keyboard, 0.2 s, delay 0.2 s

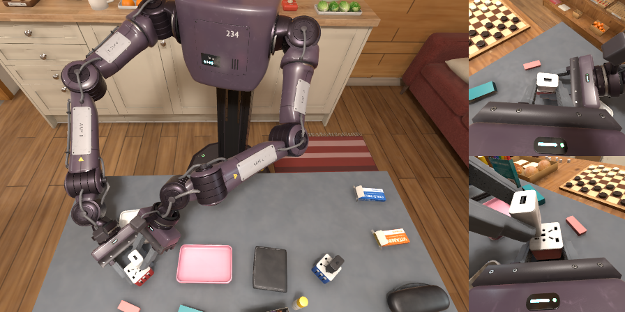R -229 721 150, 62 53 -58, -69 0 -73, 50. L -213 651 166, -48 71 -52, -73 0 68, 35. Base. Camera 744, 3 80 60, 100 -3 0

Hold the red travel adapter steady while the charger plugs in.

R> x10 L> a1 f3 s2 i1 e1 x35
